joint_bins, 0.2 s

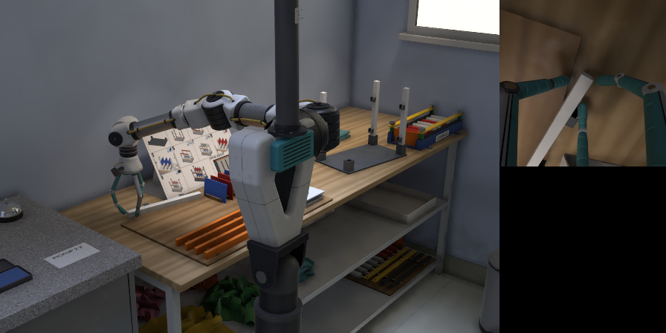R joints 89 13 -113 44 105 -71 44, 757 -183 26, 0 0 -100, 97 -26 0, 45, tips 0 -29 200, 25 15 200, -25 14 200. Torso joints 370. Base. Camera -815 1110 945, 59 -72 -36, -78 -63 0

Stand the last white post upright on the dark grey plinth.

127 128 128 127 128 128 128 65 128 128 128 128 128 128 128 128 128 128 128 128 128
